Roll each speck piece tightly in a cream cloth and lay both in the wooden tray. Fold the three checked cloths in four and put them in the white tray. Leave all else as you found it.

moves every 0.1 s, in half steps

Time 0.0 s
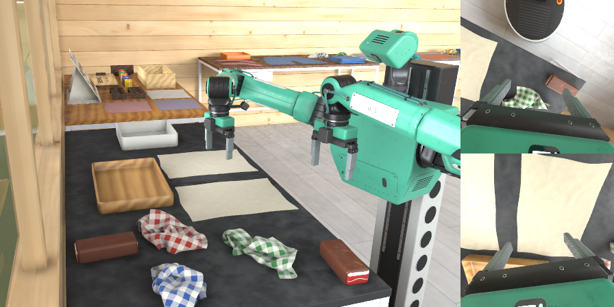C519 R494628614500600500557500418110e505586706 L569613537500600500557500418110e628571467

R503498499 L503498499
B504500500
B516500500
B530500500
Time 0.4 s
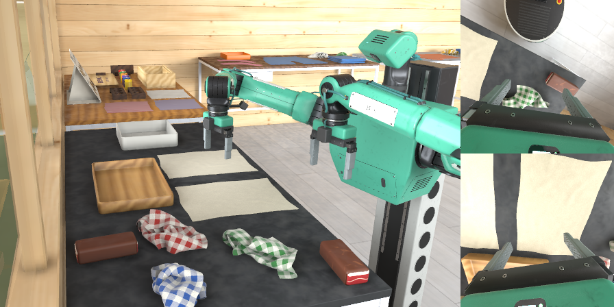C519 R491627612500600499557499418110e503586704 L567612535500600500557500418110e626571465

B542499501
B547499501
B547499500
B539500500
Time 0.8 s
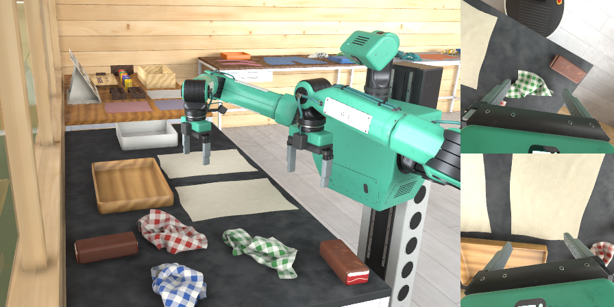C519 R474628600501600500557499418110e487586693 L550613524501600500557500418110e611572455

L509496505 B526500500
hold
hold
hold
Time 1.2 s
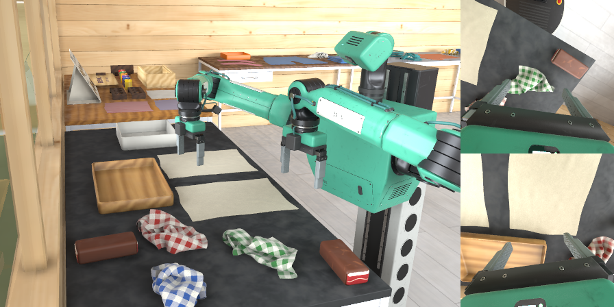C519 R472627599500600499557499418110e482586690 L548613522500600500557500418110e606571451

hold
hold
hold
hold
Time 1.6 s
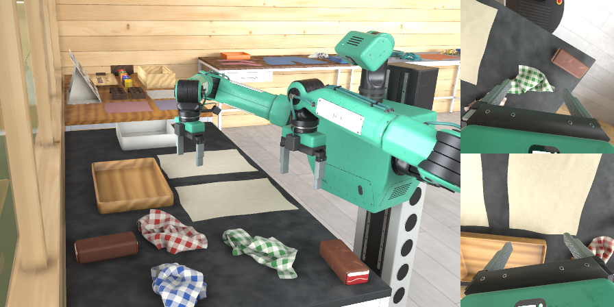C519 R471628598500600500557499418110e482586690 L547613521501600500558500418110e606572451

hold
hold
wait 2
R499500493 L505502498500504500500
R496500486 L508504498500510500500
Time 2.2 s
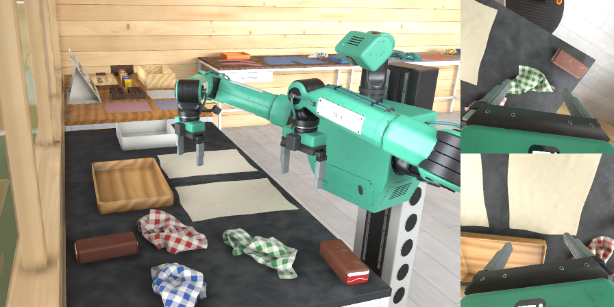C519 R471628598500600500557499418110e482586689 L547613522501600500557500418110e606572451

R489502471499502502500 L511508492500518500500
R482506458498504503497 L516512488500526500497
R476508448498504503500 L519518486500532500500
R475508442500504504500 L519520486500536500500
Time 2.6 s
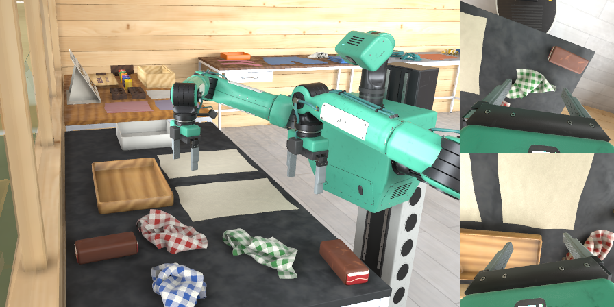C519 R467629590499600499555499417107e479585683 L550616520501600500542500409107e608575449

R473508442500504504500 L519520486500538500500
R473508442498504503497e481490444 L519520486500538500497
R473508442498504503500e483492445 L521520487500536500500
R473508442498504503500e484494443 L521518487500536500500
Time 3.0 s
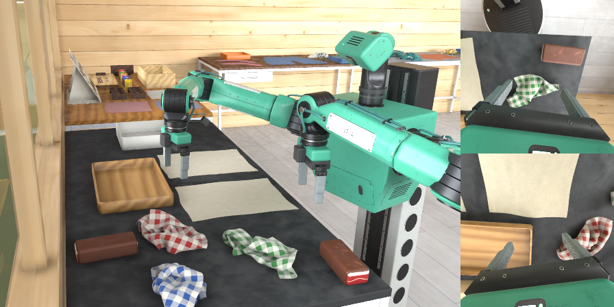C519 R461631578497600499553500415104e475583671 L553620517501600500515500401104e612581446

R473510442498504503500e485498441 L521520487500536500500
R473510442497504505500e486500442 L521520487500538500500
R473510442497504505500e488498439 L519520486500538500500
R471508441498504503496 L519518486500538500496
